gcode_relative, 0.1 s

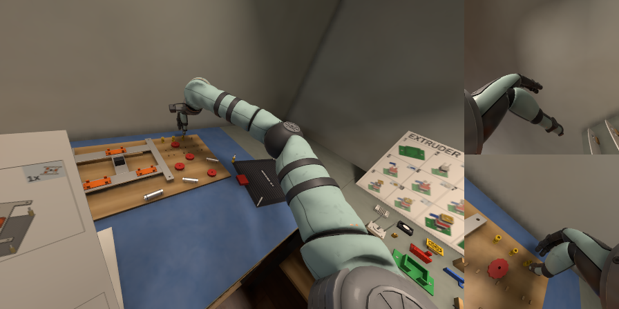R 765 -328 62, -1 0 -100, 98 -18 -1, 23, tips 13 21 104, 20 57 105, 6 57 105. L 556 430 355, 69 13 -71, -70 -12 -70, 79, tips 12 7 104, 18 -85 106, 3 -85 105. Base. Head -42 20. Camera 251 -62 378, 54 -63 -56, -63 -74 23

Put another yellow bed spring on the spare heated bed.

T1 G91 G1 X-1.3 Y0.2 Z-6.5
T2 G91 G1 X0.0 Y0.0 Z0.0 A0.0 B0.0 C0.0 S79.4
